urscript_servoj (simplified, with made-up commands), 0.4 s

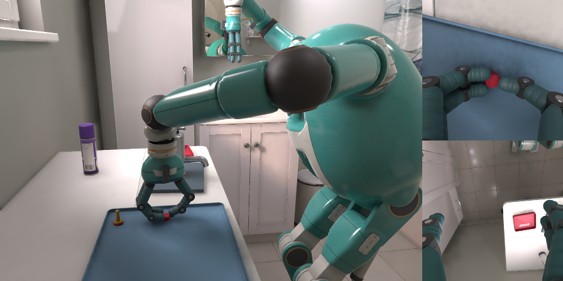R joints -59 105 124 124 -53 111 142, 275 -343 329, 0 0 -100, 0 100 0, 126, tips 0 -75 146, 12 74 147, -12 74 147. L joints 93 72 -79 100 -92 74 -118, 512 268 11, -1 -1 -100, -98 -21 1, 10, tips 0 16 129, 12 -10 130, -12 -12 130. Torso joints 400. Base. Camera 469 931 374, -8 -96 -28, -100 9 0
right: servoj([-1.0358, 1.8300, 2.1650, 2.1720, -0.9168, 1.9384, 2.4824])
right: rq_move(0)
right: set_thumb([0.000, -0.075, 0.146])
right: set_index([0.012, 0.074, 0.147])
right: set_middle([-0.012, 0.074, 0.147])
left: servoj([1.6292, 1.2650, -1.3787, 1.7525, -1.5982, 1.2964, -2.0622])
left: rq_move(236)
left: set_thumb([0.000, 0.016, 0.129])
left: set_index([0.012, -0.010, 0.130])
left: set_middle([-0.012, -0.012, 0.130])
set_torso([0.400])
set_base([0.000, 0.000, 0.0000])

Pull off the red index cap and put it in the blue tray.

left: servoj([1.6227, 1.2607, -1.3809, 1.7484, -1.6038, 1.2894, -2.0626])
left: rq_move(238)
left: set_thumb([0.000, 0.015, 0.130])
left: set_index([0.012, -0.011, 0.129])
left: set_middle([-0.012, -0.011, 0.130])
